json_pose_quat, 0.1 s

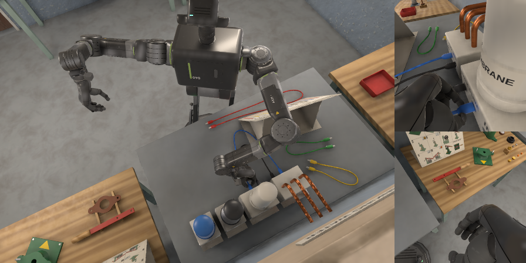R 276 -410 1202, -22 42 -88, 84 -38 -39, 28, tips 15 25 124, 21 69 125, 4 68 125, -12 69 122, -28 71 110. L 460 264 885, 42 25 -87, 59 -81 5, 0, tips 11 -39 122, 15 -63 125, 6 -45 63, -10 -43 56, -22 -42 51. Base. Camera 740 132 2089, -40 -13 -91, -17 98 -6
{"right": {"position": [0.276, -0.410, 1.202], "rotation": [0.245, -0.831, -0.500, -0.016], "gripper": 0.028, "thumb": [0.015, 0.025, 0.124], "index": [0.021, 0.069, 0.125], "middle": [0.004, 0.068, 0.125], "ring": [-0.012, 0.069, 0.122], "little": [-0.028, 0.071, 0.110]}, "left": {"position": [0.460, 0.264, 0.885], "rotation": [0.054, -0.918, -0.304, -0.248], "gripper": 0.000, "thumb": [0.011, -0.039, 0.122], "index": [0.015, -0.063, 0.125], "middle": [0.006, -0.045, 0.063], "ring": [-0.010, -0.043, 0.056], "little": [-0.022, -0.042, 0.051]}, "base": [0.000, 0.000, 0.000]}

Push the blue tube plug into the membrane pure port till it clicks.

{"right": {"position": [0.278, -0.409, 1.202], "rotation": [0.244, -0.831, -0.500, -0.016]}, "left": {"position": [0.458, 0.266, 0.884], "rotation": [0.055, -0.918, -0.303, -0.250], "thumb": [0.020, -0.074, 0.102], "index": [0.025, -0.021, 0.101]}}
